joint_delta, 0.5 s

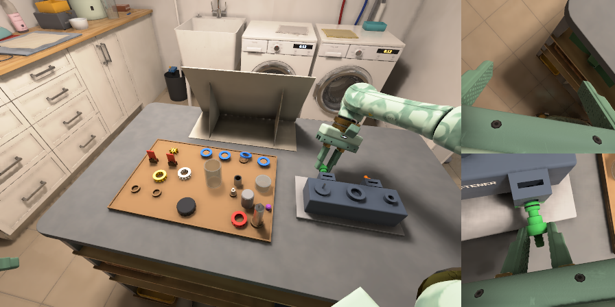R joints 69 72 -72 71 146 -110 -116, 427 -474 56, -21 44 -87, 57 78 26, 23. L joints 28 67 -26 122 80 -92 68, 476 363 80, 42 0 -91, 0 -100 0, 110. Torso joints 285. Base. Head -25 44. Camera 162 -35 524, 65 -30 -70, -42 -91 0

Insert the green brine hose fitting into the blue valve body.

R488521501541496521505493
